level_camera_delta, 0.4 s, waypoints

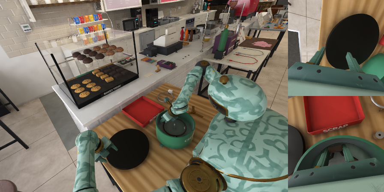R 80 657 619, -37 85 38, 72 1 70, 39. L -239 662 386, 22 95 22, 68 -31 66, 69. Base. Camera 730, -5 59 80, 100 8 0

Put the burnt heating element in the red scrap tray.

R495428505500499500490 L500500500500500500500 B500500500
